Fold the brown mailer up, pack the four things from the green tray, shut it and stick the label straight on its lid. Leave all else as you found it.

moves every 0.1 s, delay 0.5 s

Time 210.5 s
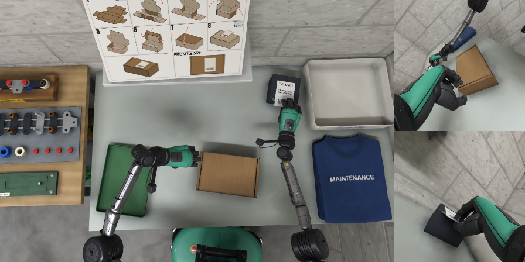C579 R593783332514564576512423563005t515537624i521556626m504557625r487554622l472553609e595747200 L492764270514599501401514494030t515476624i521431626m504430625r488430621l473428609e428738198

R499502493t501508497i500492497r500497499
R498501490t501508497i500490496m501494497r500496498l500499500
R498500487t501508497i500488496m501492497r501494497
R497497484i499488496
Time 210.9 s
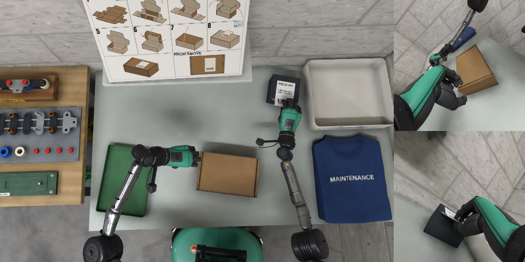C579 R593783332514564576512423563003t515539623i521555626m504557626r488554622l472551609e595747200 L492764270514599501401514494030t515476624i521431626m504430625r488430621l473428609e428738198

R497494483m500493497r501495498
R497489484t501510496i499491496m500496498r500499499
R498484487t501513495i499493497
R499475491r500501501
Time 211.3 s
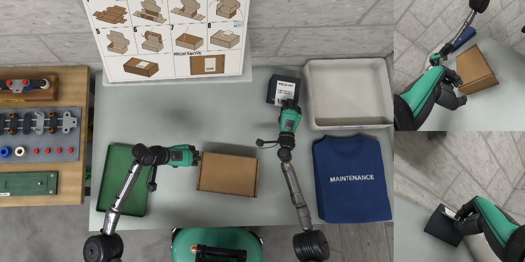C579 R593783331514564576512423563001t516541623i521556626m504558626r487555623l472552609e598751198 L492764271514599501401514494030t515476624i521431626m504430625r488430621l473428609e428738198

R499467492t501511496r500501501
R498461491m500497499
R498460491r500499500e518492499
R499473494
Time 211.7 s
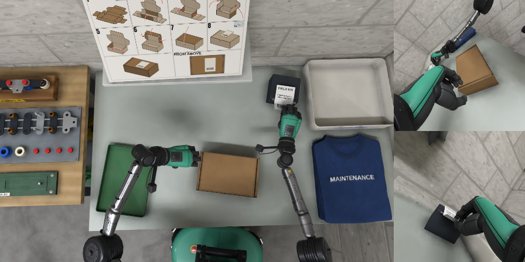C579 R592780325514564576512423563000t515541623i521552625m504553624r488550620l472551609e603757191 L492764270514599501401514494030t515476624i521431626m504430625r488430621l473428609e428738198

hold
R500499500
hold
R498499498
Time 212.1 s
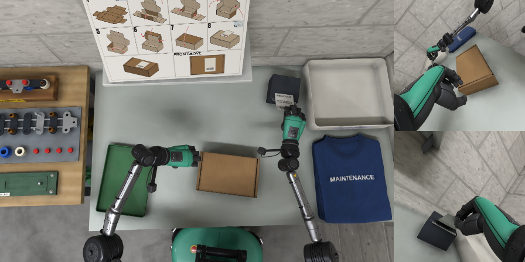C579 R591767321514564575512423563000t515542623i521553625m504554625r488552621l472551609e609758188 L492764270514599501401514494030t515476624i521431626m504430625r488430621l473428609e428738198

R488496486500499499500
R476492472500499498500
R470491466500499498500
R469491465500498498500e505509487
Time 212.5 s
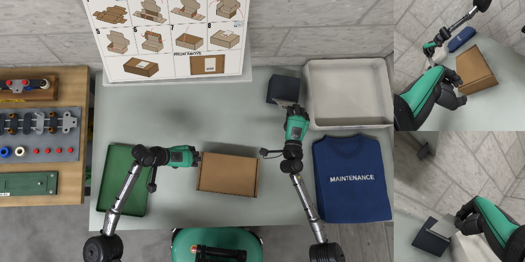C579 R591760319514564575512423563000t515542623i521553625m504554625r488551621l472551609e613756188 L492764270514599501401514494030t515476624i521431626m504430625r488430621l473428609e428738198

R469492466499498498500e504508489
R470492466e501508490
R470493466499498499500
R470493466500498498500
